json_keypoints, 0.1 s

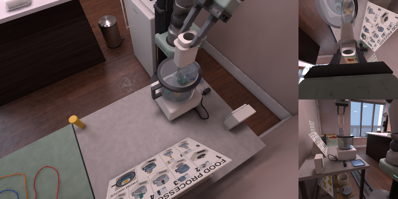R 468 -306 462, 0 -56 -83, 100 0 0, 45. Base. Camera 736 -564 747, -45 19 -87, 48 88 -6
{"arm": {"points": [468.2, -239.2, 561.4, 435.7, -306.4, 462.1, 500.3, -306.6, 462.1]}, "base": [0.0, 0.0, 0.000]}

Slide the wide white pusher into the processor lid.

{"arm": {"points": [474.6, -220.6, 549.8, 447.4, -287.8, 450.3, 502.0, -287.7, 450.4]}}
